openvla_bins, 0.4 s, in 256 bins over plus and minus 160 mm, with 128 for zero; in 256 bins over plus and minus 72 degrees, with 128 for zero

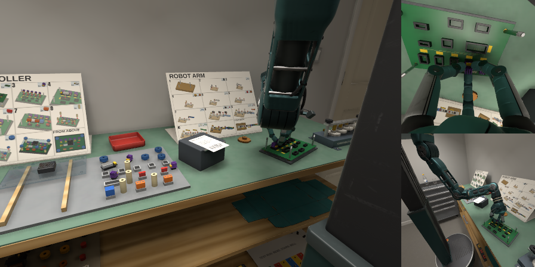R 301 24 845, -3 93 36, -94 10 -32, 12, tips 0 -14 151, 14 8 153, -11 7 151. Base. Camera 365, 3 -93 -36

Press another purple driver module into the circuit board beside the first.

127 131 129 128 128 128 0 128 128 128 128 128 128 128 128 128 128 128 128
